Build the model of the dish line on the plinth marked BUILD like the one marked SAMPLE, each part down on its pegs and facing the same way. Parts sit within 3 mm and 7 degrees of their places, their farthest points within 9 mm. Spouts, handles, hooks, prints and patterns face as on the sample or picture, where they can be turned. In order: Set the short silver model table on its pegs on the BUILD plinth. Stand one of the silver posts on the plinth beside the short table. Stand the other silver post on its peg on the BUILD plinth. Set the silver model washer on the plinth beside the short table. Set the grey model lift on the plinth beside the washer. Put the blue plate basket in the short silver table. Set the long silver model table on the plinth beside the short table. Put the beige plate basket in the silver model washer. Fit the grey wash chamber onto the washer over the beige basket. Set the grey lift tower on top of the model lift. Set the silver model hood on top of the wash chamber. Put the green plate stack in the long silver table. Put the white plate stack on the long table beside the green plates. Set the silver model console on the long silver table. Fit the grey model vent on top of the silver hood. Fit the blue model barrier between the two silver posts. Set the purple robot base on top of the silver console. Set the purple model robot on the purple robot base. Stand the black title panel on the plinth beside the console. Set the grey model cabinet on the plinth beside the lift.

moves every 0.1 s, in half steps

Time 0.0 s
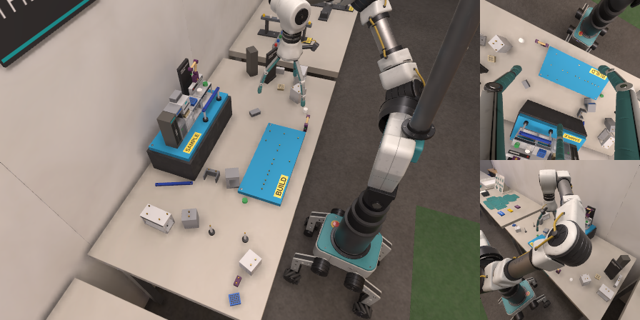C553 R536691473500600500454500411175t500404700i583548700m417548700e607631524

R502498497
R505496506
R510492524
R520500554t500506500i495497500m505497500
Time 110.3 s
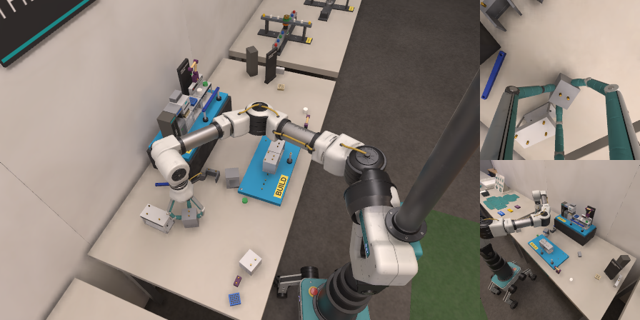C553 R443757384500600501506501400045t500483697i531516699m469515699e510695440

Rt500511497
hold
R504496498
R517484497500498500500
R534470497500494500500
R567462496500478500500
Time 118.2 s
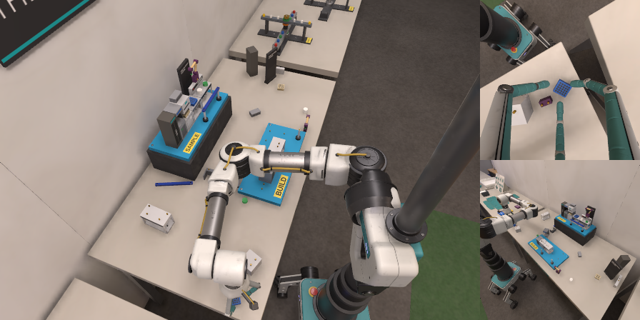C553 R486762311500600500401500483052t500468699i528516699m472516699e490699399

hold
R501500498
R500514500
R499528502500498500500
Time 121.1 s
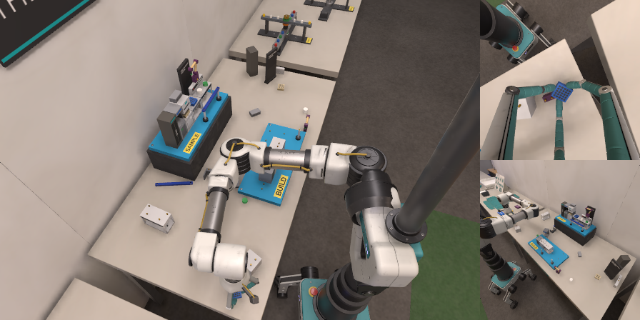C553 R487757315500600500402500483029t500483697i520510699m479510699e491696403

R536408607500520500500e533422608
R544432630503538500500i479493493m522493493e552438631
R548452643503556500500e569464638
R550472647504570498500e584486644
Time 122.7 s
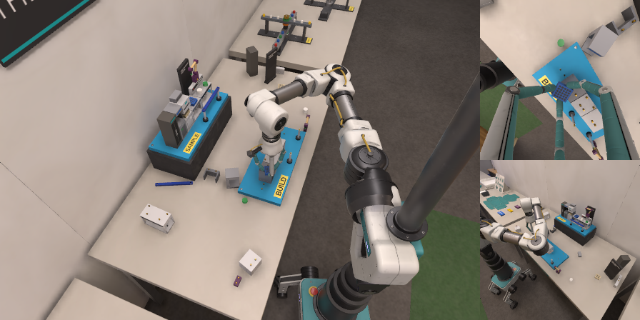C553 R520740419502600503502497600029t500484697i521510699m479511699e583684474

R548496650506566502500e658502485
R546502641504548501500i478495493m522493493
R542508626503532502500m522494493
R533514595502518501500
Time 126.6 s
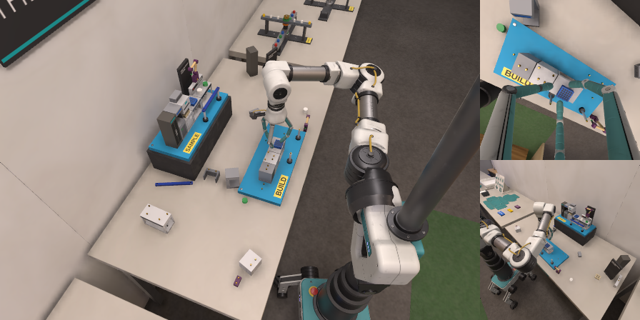C553 R523736449502600504536495593048t500473698i527515699m472516699e607683471

R388454422498472499500t500480501i514508500m486508500
R377478414498458499500i509505500m492505500
R374492412500448500500m497502500
R375502410500440500500e344504487
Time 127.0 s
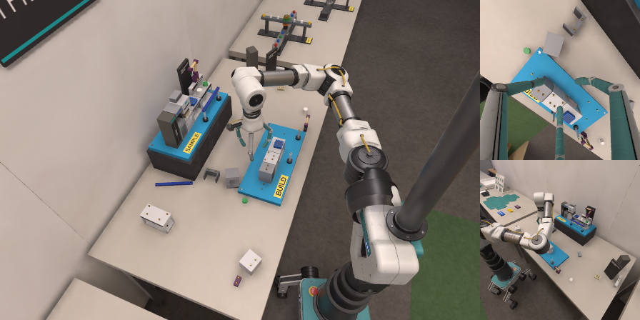C553 R501733435503600504510496599074t500457699i538521699m462522699e577684474

R373508409498438499500e348500475
R372510411498438499500
R374512412497438500500
R374510412497436500500
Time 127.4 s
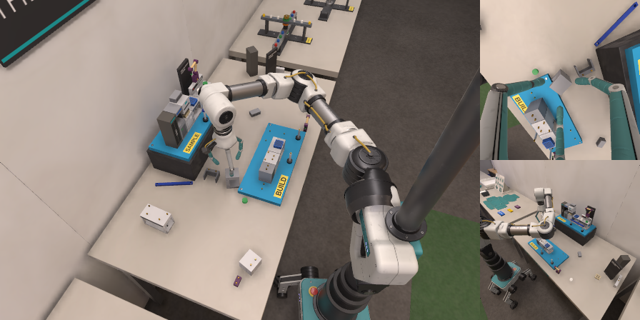C553 R478735419503600504471497596074t500457699i538521699m462522699e549684468

R375510413497436500500
R374510412496436502500
R373512413498438503500
R375512413498438503500
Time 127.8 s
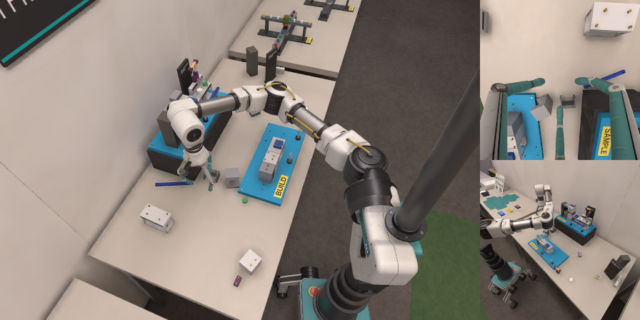C553 R454738403502600502436499577074t500457699i538521699m462522699e525685455

R375512413498438503500
R374512412496442502500
R374516415496448502500
R382520420498462503500
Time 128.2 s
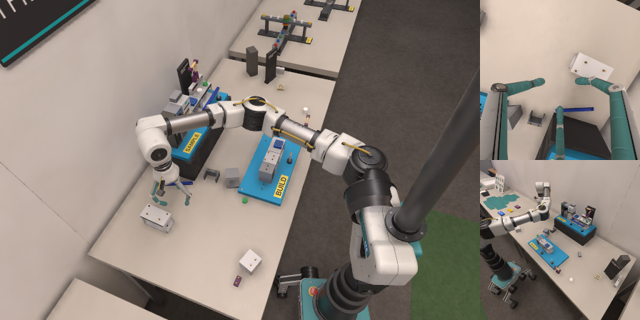C553 R431741388502600500414501551074t500457699i538521699m462522699e507685436

R396524428500476503500
R425526446500488503500
R453526466
R479518485
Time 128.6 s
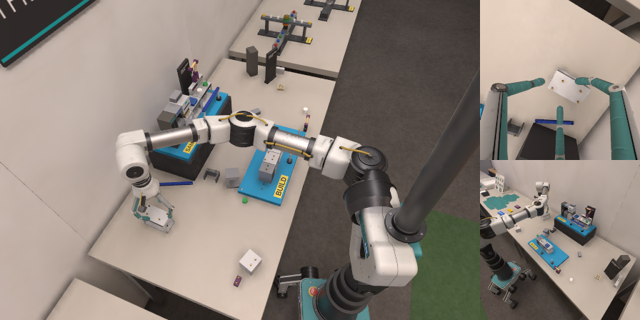C553 R419745379502600500410501544074t500457699i538521699m462522699e497685420

hold
hold
hold
hold
hold
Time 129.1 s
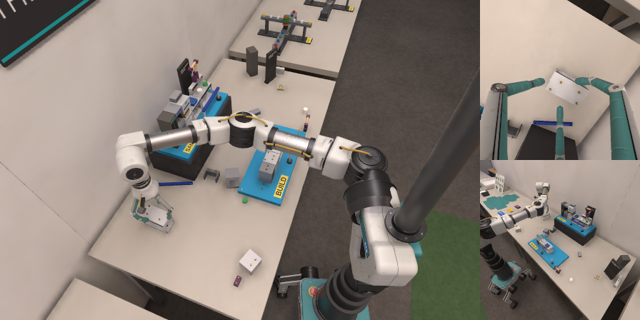C553 R417746379501600500410500544074t500457699i538521699m462522699e496686419

hold
R503498500
hold
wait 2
R504520498
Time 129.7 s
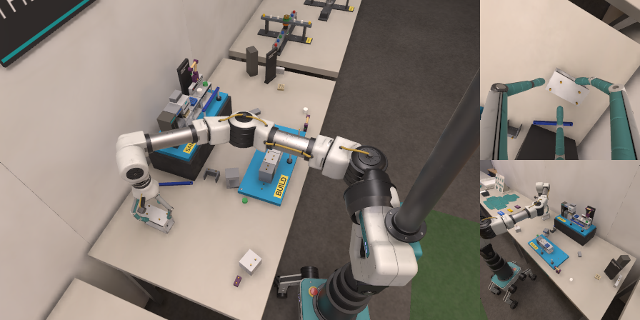C553 R417746379501600500410500544074t500457699i538521699m462522699e496686419

R504540498499500502500
R504552498
R503542500
R504526498
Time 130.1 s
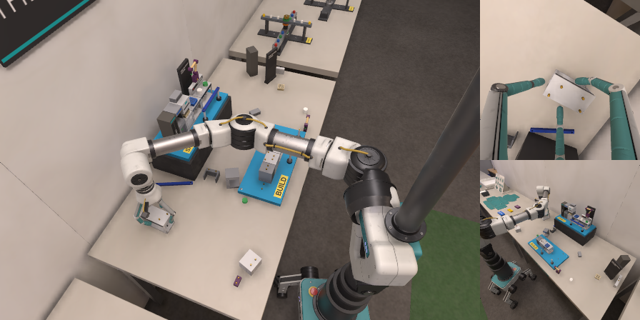C553 R418755379500600500410500544074t500457699i538521699m462522699e497690420

hold
hold
Rt500502500i498499500m502499500
Rt500508500i493496500m507496500
Rt500512500i490494500m510494500
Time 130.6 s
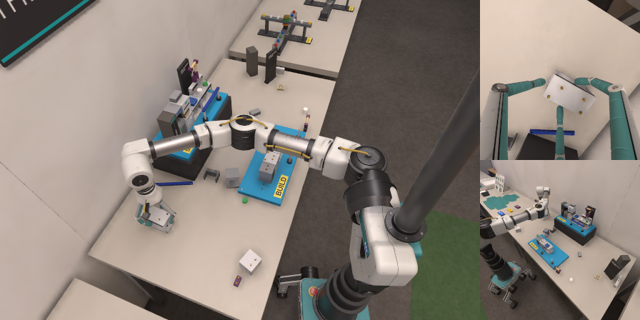C553 R418756379500600500410500544069t500460699i535520699m464521699e497691421

Rt500502500i497499500m503498500
Rt500504499i492496498m508496498
Rt500511497i483491496m517491496
Rt500516496i478488494m522488494
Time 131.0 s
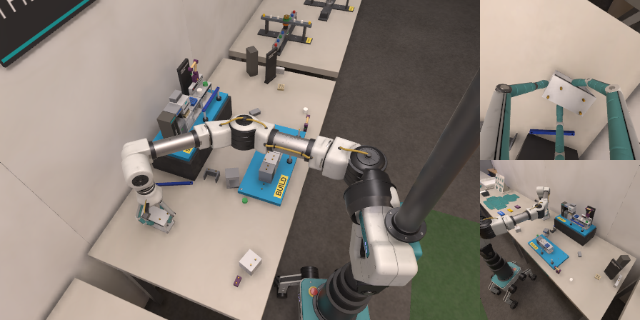C553 R418756379500600500410500544057t500467698i531517699m469517699e497691421

hold
Rt500513497i478489494
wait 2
R501476498
R503454500
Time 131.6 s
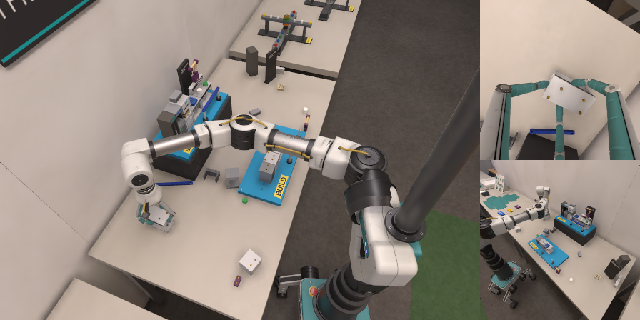C553 R418754379500600500410500544056t500467698i531517699m469517699e497690421

R506430502
R514416505
R519412511
R526414519
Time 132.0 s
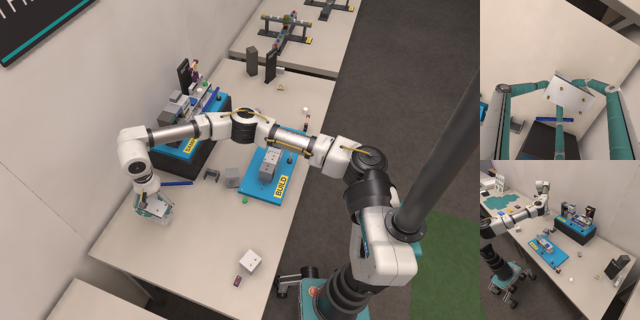C553 R419742380500600500410500544056t500467698i531517699m469517699e498684422

R534420524t500512498m522490495
R543424533500504500500
R561428549500518500500
R578432563500536500500e556462577
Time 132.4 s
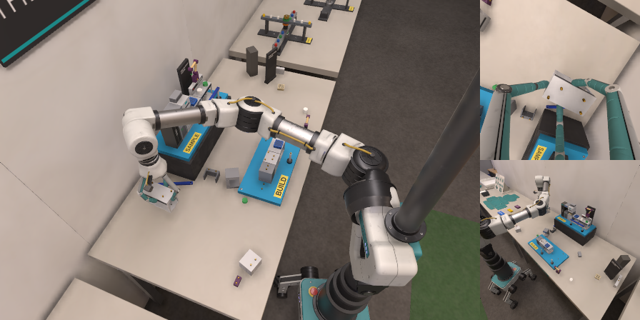C553 R428727388499600499413500549056t500467698i531517699m469517699e502679429

R591446575501560498500e572460589
R596460576501578498500i478490494e579464589
R590480570500590497500e578482580
R579490564498594499500
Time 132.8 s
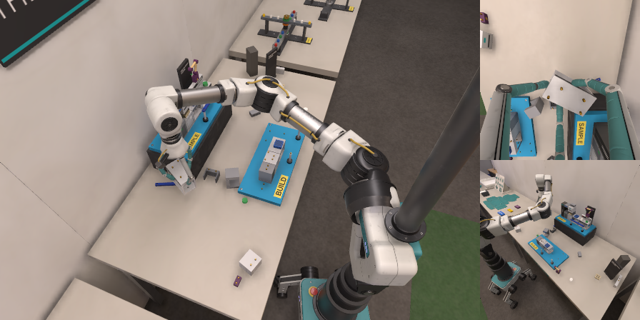C553 R444721402499600500446500584056t500468698i531517699m469517699e516672445

R572494557498596499500
R571496556501596498500
R569496555501596498500
R569496555501596498500
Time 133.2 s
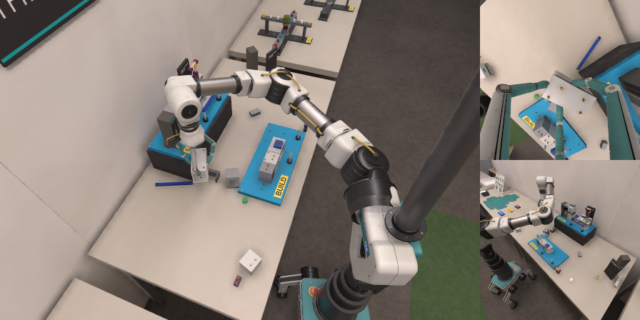C553 R456721412500600500502500600056t500468698i531517699m469517699e528673456

R569496555500596500500i477491494m522490494
R569498555500596500500
R569498555500596500500
R569498555500596497500e576508538
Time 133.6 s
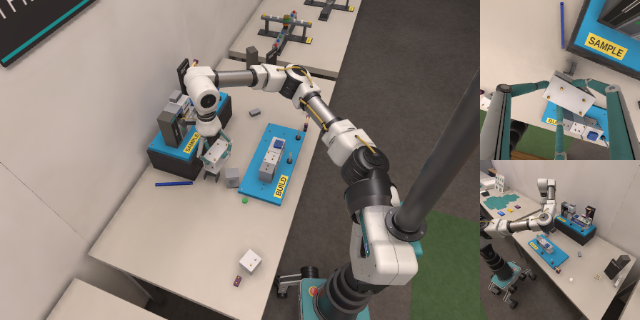C553 R469721423499600500558501581056t500468698i530518699m469517699e541676464

R569496555500596497500
R571496556501596498500
R571498556501596498500m523491494
R569498555500596500500
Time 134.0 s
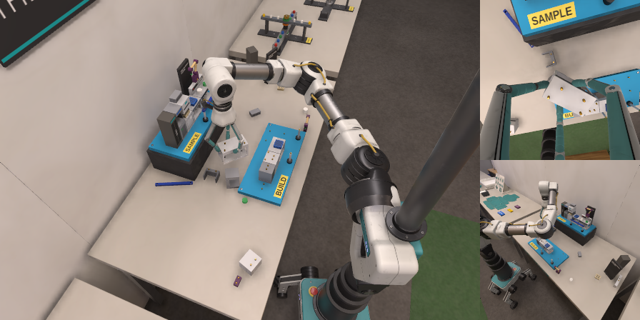C553 R481721433500600500594500535056t500468698i530518699m469517699e555677469

R569496555500596500500
R569496555500596500500
R569496555501596498500
R569498555500596497500
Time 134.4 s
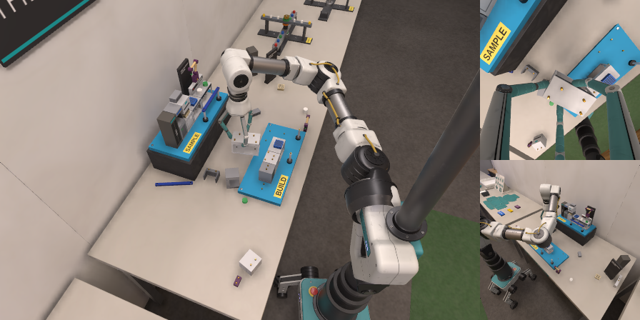C553 R493721444499600500597500476056t500468698i530518699m469518699e569680473

R569498555500594497500
R570496557500594500500
R571496556501596498500
R569496555501596498500
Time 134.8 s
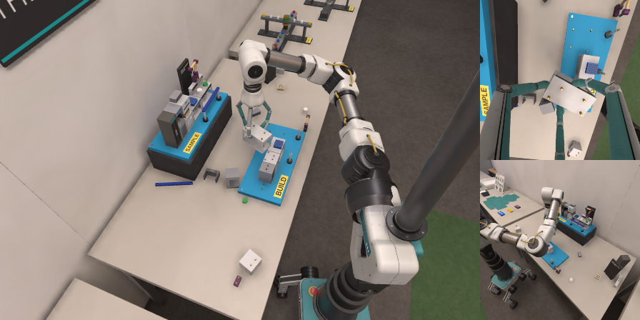C553 R506721454500600500566500425056t500468698i530518699m469518699e583683474

R568498553501596498500
R569498555500596500500
R572496557500596500500e576520493
R578496563498594499500e578516487
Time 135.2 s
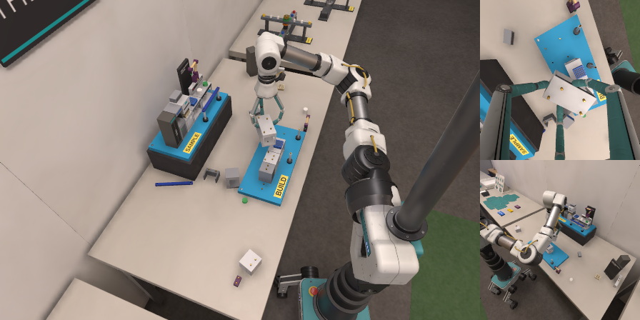C553 R518721465500600500513500401056t500468698i530518699m469518699e597686473

R590498574500590497500e592512482
R603502583500584497500t500511498m524492494e607492474
R602514581501562498500e613472466
R589532569501538498500e607454461
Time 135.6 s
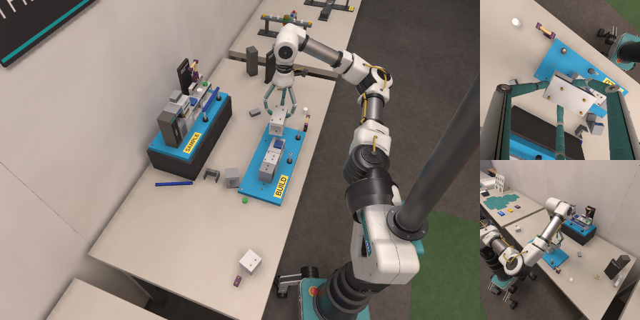C553 R535724479500600499466499406056t500468698i531517699m470518699e615685469

R559552548503516500500e583448463
R535568527i476491494m523491494e558452470
R516578512e536470481
R508580503500500500500
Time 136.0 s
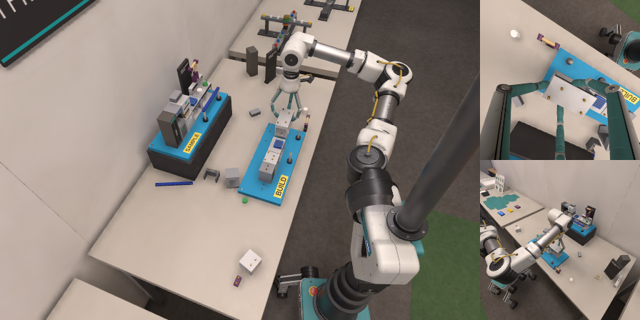C553 R541736485501600500462500407056t500468698i531518699m470518699e627677463

R503572500
R502558497
R501534496
R501514496
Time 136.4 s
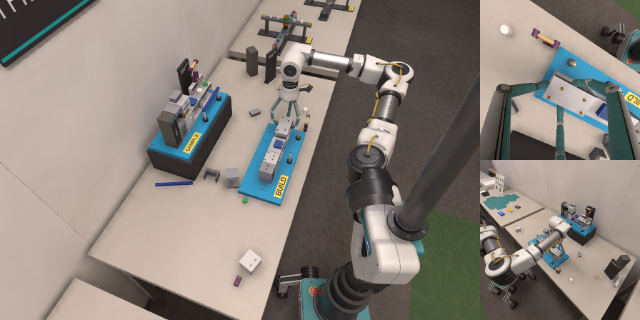C553 R542746485501600500462500407056t500468698i531518699m470518699e628676463

Ri475492494m524491494
hold
hold
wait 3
R500494497
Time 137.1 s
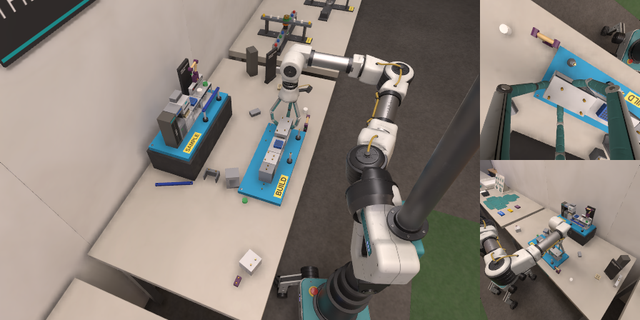C553 R542747485501600500462500407056t500469698i530518699m469518699e628676463

hold
R500496497
hold
hold
R501498496499502502500
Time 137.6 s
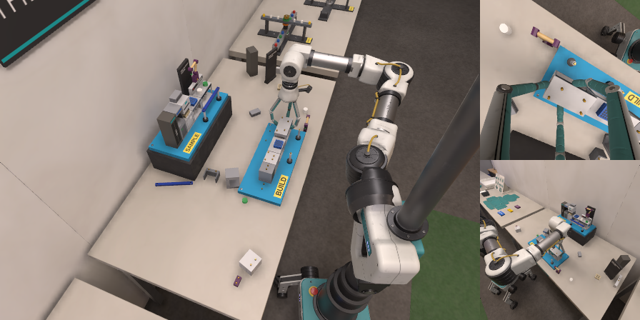C553 R541747485501600500462500407056t500469698i530518699m469518699e628676463

R500500493
R498502489498502503500
R498504489
R499506492
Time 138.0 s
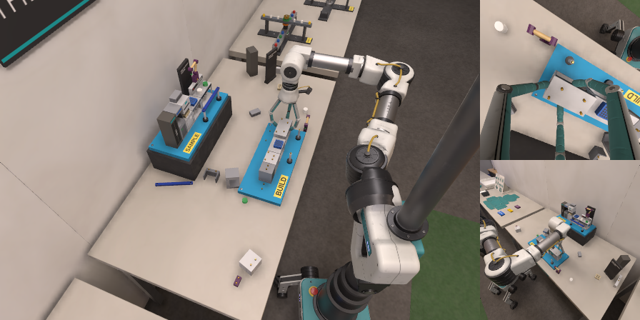C553 R541748483499600498461498408056t500469698i530518699m469518699e628677463

R502508494
R501510496
R502510497
R501510498
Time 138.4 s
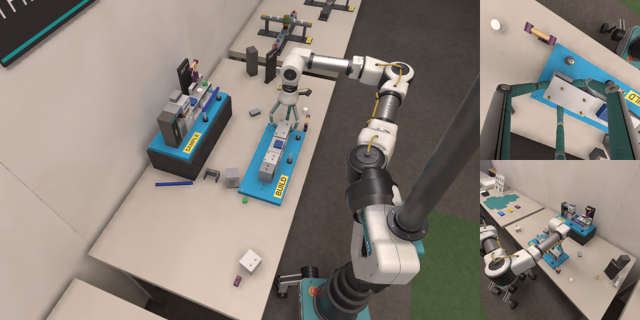C553 R541750483499600498461498408056t500469698i530518699m469518699e628677463

R501512498t500509498m525491493
R501512498
Re499510502
hold
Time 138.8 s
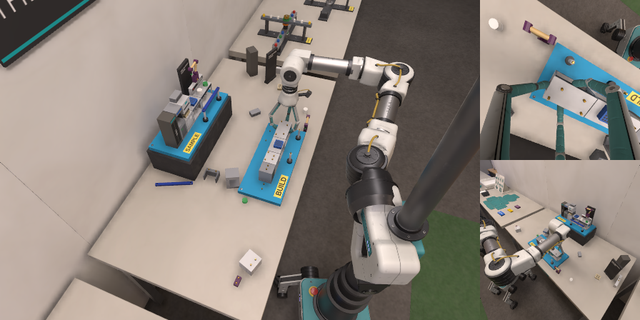C553 R541751483499600498461498408056t500469698i530518699m469518699e628677463

R501504498
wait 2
R501502498t500506499i483494496m517494496
R501498498t500502500i495498499m505498499
Rt500499500i501500500m499500500
R501496496t500498500i501500500m499500500
R501486496t500498500i501501500m499501500
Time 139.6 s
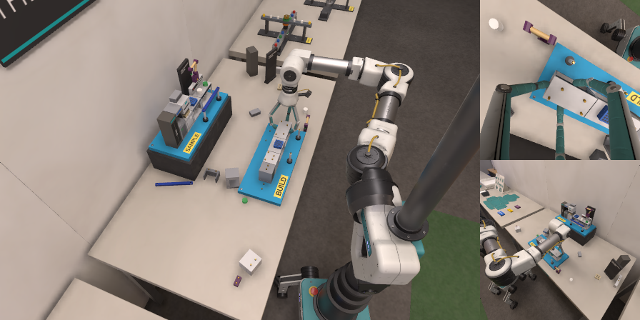C553 R541751483499600498461498408060t500467698i532519699m467519699e628678463

R502470497t500498500i501501500m499501500
R501452498t500493500i505504500m495503500
R501440498t500492501i505503501
R501442498t500493501
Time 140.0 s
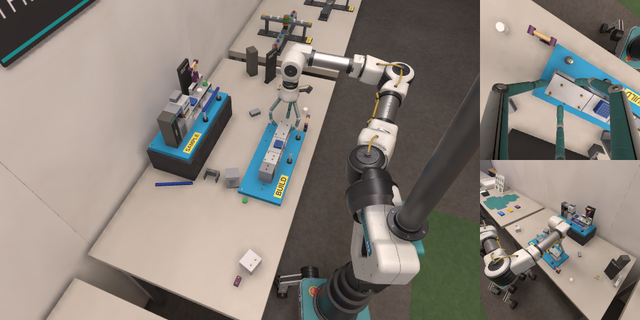C553 R541744483499600498461498408071t500460698i537522699m463522699e628677463

R501454496i501500500m499500501
R501472496
hold
R501496498
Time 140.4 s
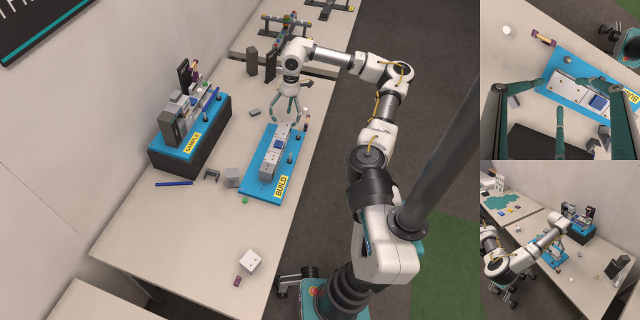C553 R541739483499600498461498408074t500457699i537522699m462522700e628676463

hold
hold
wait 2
B499498500
B497491502
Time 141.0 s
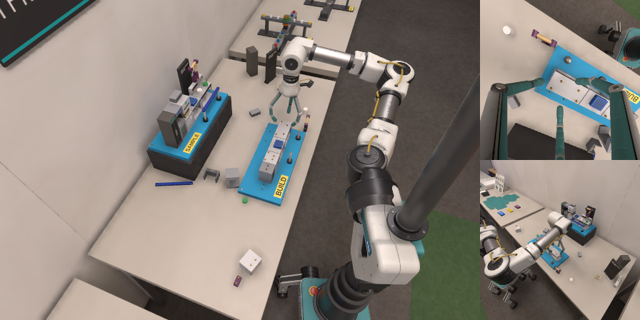C553 R541739483499600498461498408074t500457699i537522699m462522700e628676463

B493481504
B489471506
B486462508
B483454510
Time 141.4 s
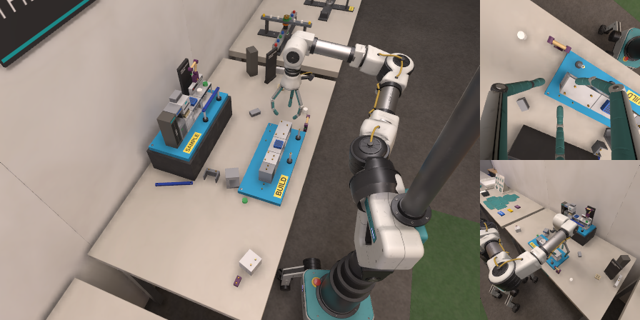C553 R544738495499600498463498407074t500457699i538522699m462522700e630676475

B481448511
B479445512
B479443512
B478441512
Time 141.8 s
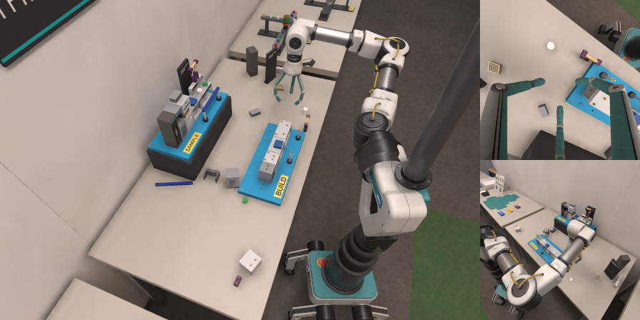C553 R548739518499600498466498406074t500457699i538522699m462522700e636676499

B478442512
B479444512
B481448511
B483453510
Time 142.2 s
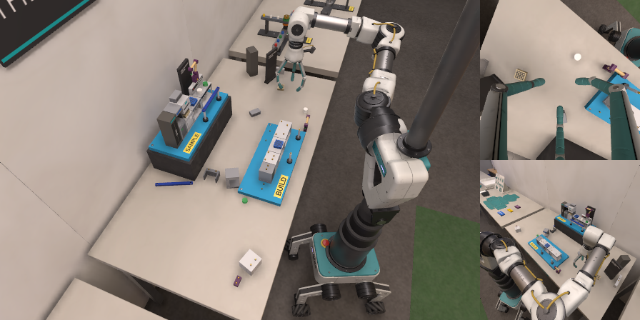C553 R552739540499600498470498405074t500457699i538522699m462522700e640676524

B485461509
B488469507
B492478505
B496488502
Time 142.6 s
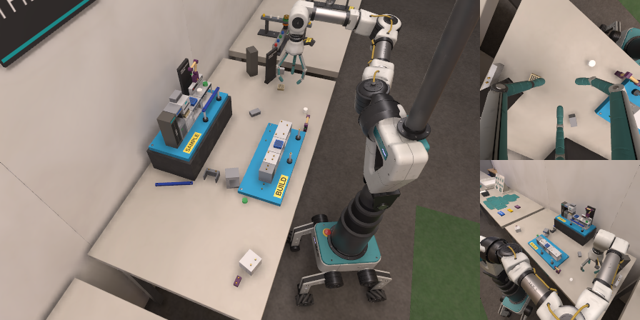C553 R554739550499600498472498404074t500457699i538522699m462522700e643676539

hold
hold
hold
hold
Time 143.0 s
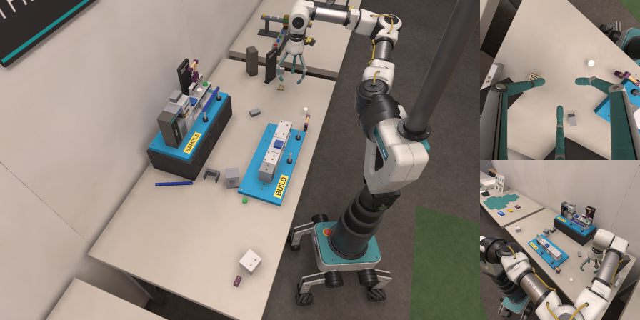C553 R554738549499600499472498404074t500457699i538522699m462522700e643676540

hold
R500496514 B500500500
R495494528500496500500t500502501i498498501m503499500
R488510548502476501500t500508501i493496501m504497500
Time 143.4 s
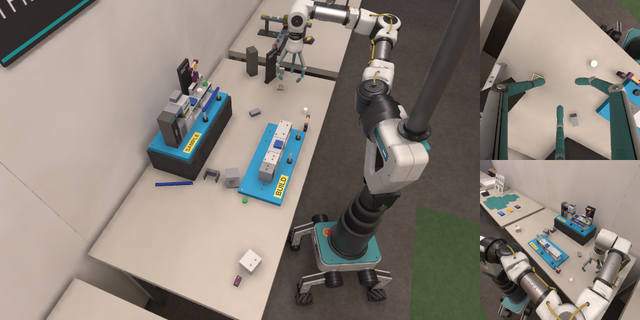C553 R553738553499600498473498404071t500458700i536521700m464521700e642676540

R483536564502454501500t500505500i496497500m504497500
R482560573503434500500t500505500i495497500m504497500
R483572572503426500500t500504500i496498500m505498500e463514513
R486580561503432500500t500502500i497499500m502499500e466522513
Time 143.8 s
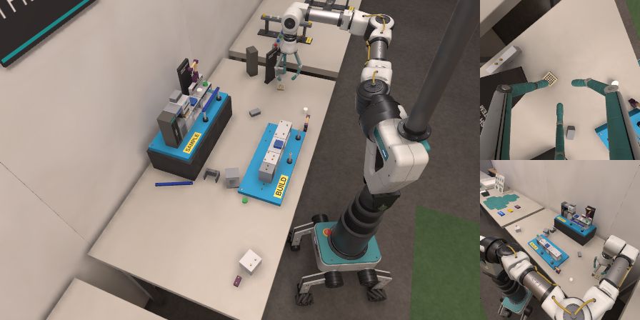C553 R550749566500600498512498401057t500466700i530517700m469518700e637677542

R489582549504446501500t500508499i490494498m510494498
R495572531503466502500t500501500i499500500m502499500
R498554516t500499500
R500528503502496501500
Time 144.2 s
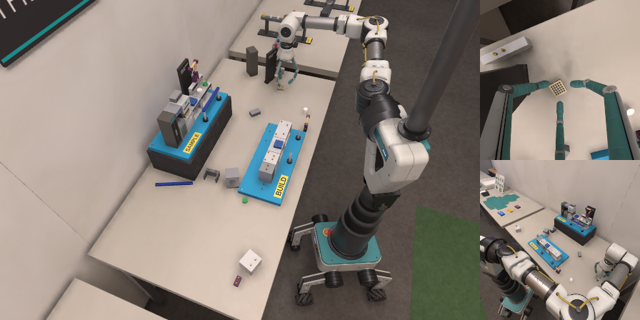C553 R548762572500600499532500405052t500467699i528516700m472516700e633679543

R501510498i502501500
hold
hold
hold
R502510494
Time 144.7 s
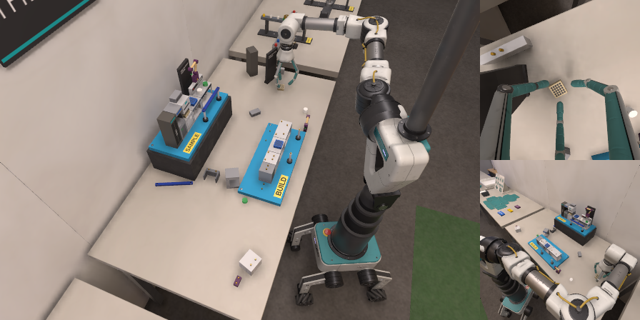C553 R548763572500600500531500405054t500467699i529517700m472516700e633679543

R501524491
R501530491
R502528494
R502516497
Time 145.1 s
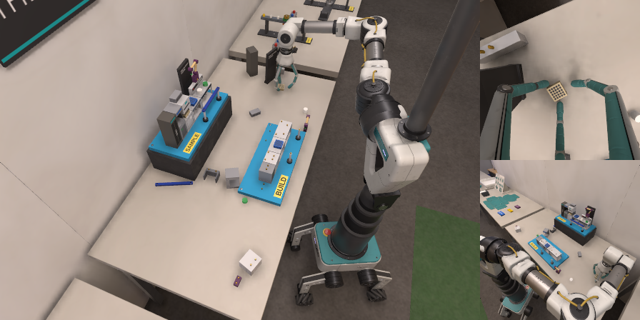C553 R548768571500600500531500405054t500467699i529517700m472516700e633679543

hold
hold
Rt500503500i497498500m503498500
Rt500508500i493495500m508496500
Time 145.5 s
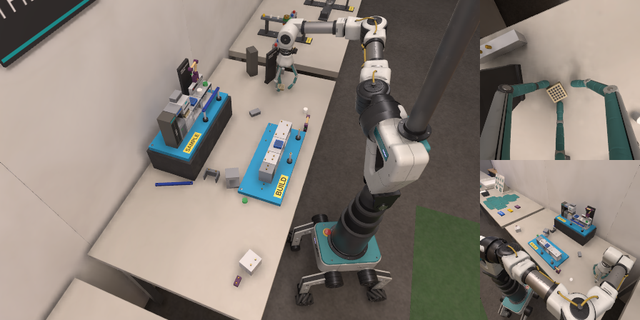C553 R548769571500600500531500405050t500469699i527516700m473515700e633679543

Rt500512500i489494500m511494500
Rt500512500i489494500m511494500
Rt500499500i489494500m499499500
Rt500504499i498498499m505494498
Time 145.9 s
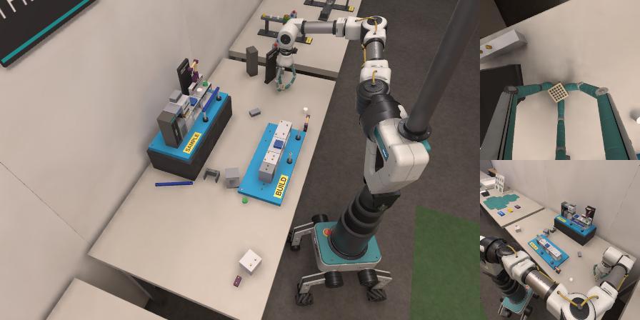C553 R548769571500600500531500405033t500474700i514508700m478515701e633679543

Rt500510497i493496496m512489495
Rt500517495i489494494m520487493
Rt500518494i485492494m521486492
Rt500514496i490494497m517486494
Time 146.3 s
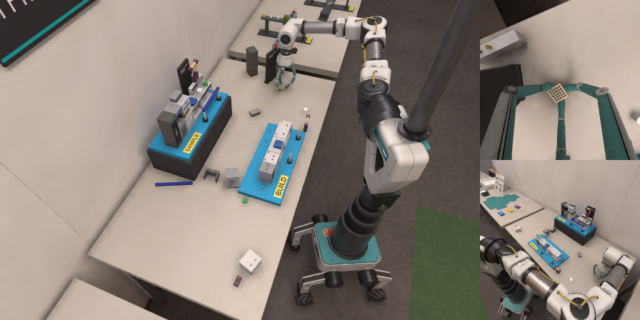C553 R548769571500600500531500405029t500477699i513508698m481516700e633679543

Rt500510498i493496498m513486495
hold
Rt500511497
hold
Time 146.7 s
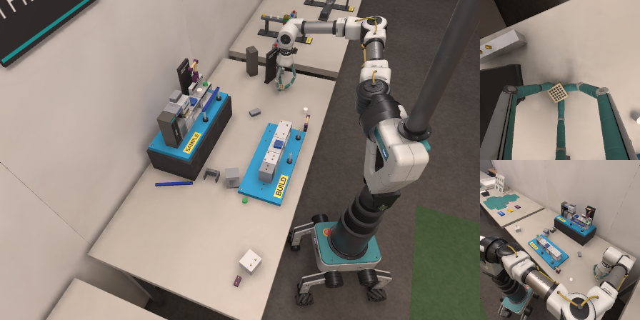C553 R548769571500600500531500405030t500476699i513508698m480515700e633679543

R501494496
R500480490
R497460476
R491440444500492500500e507498497
